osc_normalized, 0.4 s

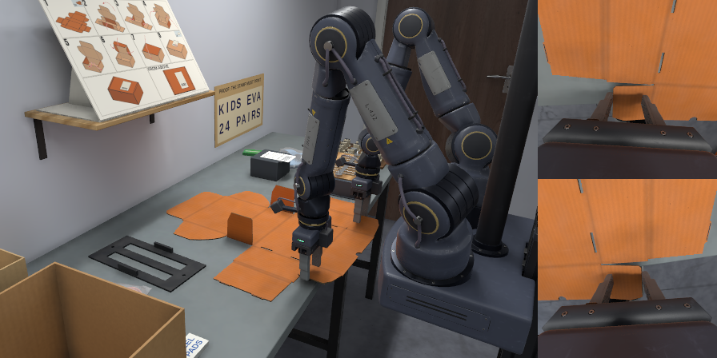R 315 -168 31, 0 8 -100, -1 -100 -8, 51. L 316 168 30, 0 -8 -100, 0 -100 8, 51. Base. Camera -52 1020 613, 46 -81 -37, -86 -51 3

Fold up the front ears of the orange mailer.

[-0.001, 0.111, 0.211, 0.000, 0.000, 0.000, 0.10, 0.001, -0.109, 0.213, -0.001, 0.002, 0.004, 0.10, 0.000, 0.000, 0.000]
